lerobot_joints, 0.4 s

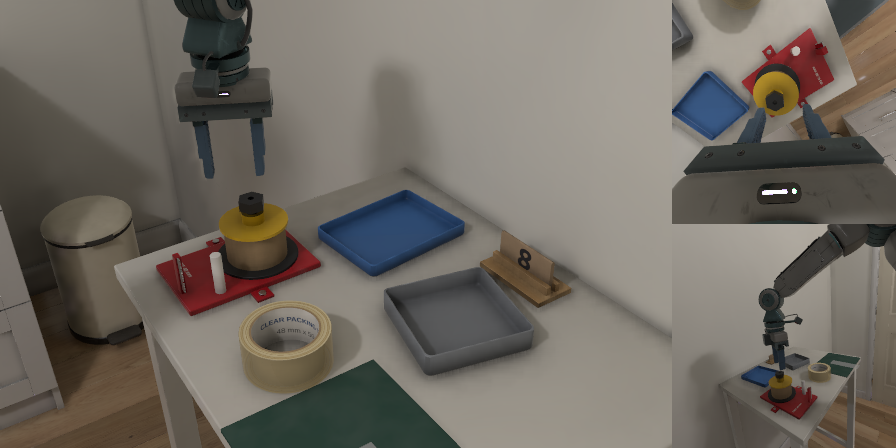R joints 9 26 27 101 -14 57 147, 548 98 1009, 0 0 -100, -83 56 0, 53. Torso joints 519. Base. Camera 159 -698 1457, 48 70 -53, 81 -58 -4
{"j1.pos": 9.5, "j2.pos": 26.2, "j3.pos": 27.1, "j4.pos": 100.6, "j5.pos": -14.1, "j6.pos": 56.8, "j7.pos": 146.9, "grip.pos": 48, "t1.pos": 518.5, "forward.pos": 0.0, "left.pos": 0.0, "turn_left.pos": 0.0}

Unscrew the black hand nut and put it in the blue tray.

{"j1.pos": 9.9, "j2.pos": 30.9, "j3.pos": 26.4, "j4.pos": 101.0, "j5.pos": -16.9, "j6.pos": 52.2, "j7.pos": 148.0, "grip.pos": 43, "t1.pos": 518.4, "forward.pos": -0.2, "left.pos": 0.0, "turn_left.pos": 0.0}
